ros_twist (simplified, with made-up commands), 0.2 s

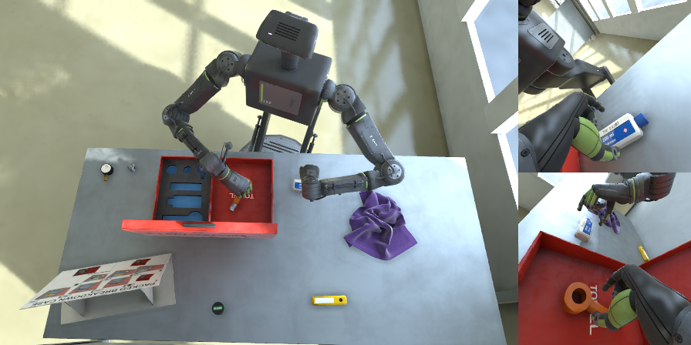R 403 -36 880, 1 7 -100, 9 99 7, 28, tips 15 15 125, 15 72 125, 6 44 74, -10 40 65, -21 39 59. L 273 215 898, -3 0 -100, 98 21 -3, 50, tips 15 -2 124, 15 -91 126, 6 -44 74, -10 -41 66, -22 -39 59. Base. Camera 877 191 2278, -38 -12 -92, -35 94 2

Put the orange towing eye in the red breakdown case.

right_twist: {linear: {x: 0.000, y: 0.000, z: 0.000}, angular: {x: 0.00, y: 0.00, z: 0.00}}
right_gripper: {position: 0.014}
right_thumb: {thumb_x: 0.005, thumb_y: 0.039, thumb_z: -0.010}
right_index: {index_x: 0.001, index_y: -0.001, index_z: -0.006}
right_middle: {middle_x: 0.000, middle_y: 0.000, middle_z: -0.002}
right_ring: {ring_x: 0.000, ring_y: -0.002, ring_z: 0.003}
right_little: {little_x: -0.004, little_y: -0.004, little_z: -0.002}
left_twist: {linear: {x: 0.000, y: 0.000, z: 0.000}, angular: {x: 0.00, y: 0.00, z: 0.00}}
left_gripper: {position: 0.050}
left_thumb: {thumb_x: 0.000, thumb_y: 0.000, thumb_z: 0.000}
left_index: {index_x: 0.000, index_y: 0.000, index_z: 0.000}
left_middle: {middle_x: 0.000, middle_y: 0.000, middle_z: 0.000}
left_ring: {ring_x: 0.000, ring_y: 0.000, ring_z: 0.000}
left_little: {little_x: 0.000, little_y: 0.000, little_z: 0.000}
cmd_vel: {linear: {x: 0.000, y: 0.000}, angular: {z: 0.00}}
